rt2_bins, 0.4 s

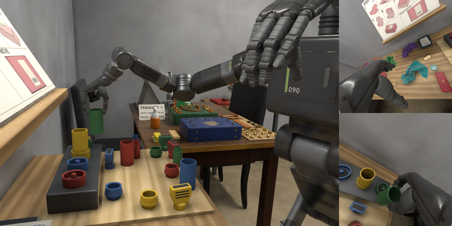R 530 -546 218, -1 1 -100, 87 -50 -1, 44, tips 15 15 125, 25 74 126, 5 73 126, -10 40 58, -21 40 53. L 468 159 406, 0 0 -100, -100 0 0, 96, tips 15 12 123, 21 -106 124, 4 -106 125, -13 -107 122, -28 -104 102. Base. Camera 821 406 434, -54 -81 -22, -84 55 2

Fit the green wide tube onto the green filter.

0 156 122 109 128 128 128 179 129 134 124 128 125 126 127 126 126 127 129 128 128 129 127 128 128 128 128 128 128 0 128 128 128 128 128 128 128 128 128 128 128 128 128 128 128 128 128 128
